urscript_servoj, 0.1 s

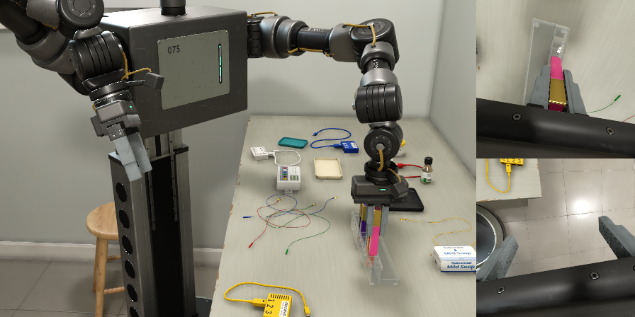R joints -14 132 23 143 -47 2 -65, 419 -348 1122, 43 6 -90, 73 -62 30, 110. L joints 96 9 -115 72 -67 12 -69, 607 118 895, 2 -2 -100, -69 -73 0, 15. Torso joints 746. Camera 1172 -783 1500, -69 61 -39, 67 75 -1
servoj([-0.2514, 2.3097, 0.4008, 2.4967, -0.8212, 0.0288, -1.1415]) # right
rq_move(0) # right
servoj([1.6668, 0.1551, -1.9998, 1.2524, -1.1734, 0.2057, -1.2022]) # left
rq_move(219) # left
set_torso([0.746])

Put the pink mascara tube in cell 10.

servoj([1.6561, 0.1555, -2.0025, 1.2510, -1.1662, 0.1967, -1.2025]) # left
rq_move(254) # left
